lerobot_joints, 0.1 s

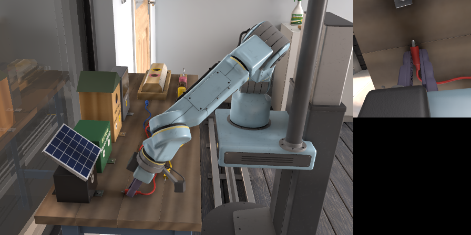R joints -87 57 -42 83 4 42 42, 422 537 15, 48 1 -88, 1 -100 0, 11. Torso joints 466. Base. Camera 287 1250 553, 4 -90 -43, -100 -5 2
{"j1.pos": -86.6, "j2.pos": 56.7, "j3.pos": -42.0, "j4.pos": 82.6, "j5.pos": 4.3, "j6.pos": 41.5, "j7.pos": 42.2, "grip.pos": 15, "t1.pos": 465.8, "forward.pos": 0.0, "left.pos": 0.0, "turn_left.pos": 0.0}

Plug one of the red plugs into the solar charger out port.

{"j1.pos": -86.5, "j2.pos": 55.7, "j3.pos": -42.4, "j4.pos": 81.8, "j5.pos": 3.3, "j6.pos": 43.3, "j7.pos": 41.5, "grip.pos": 0, "t1.pos": 465.8, "forward.pos": 0.0, "left.pos": 0.0, "turn_left.pos": 0.0}
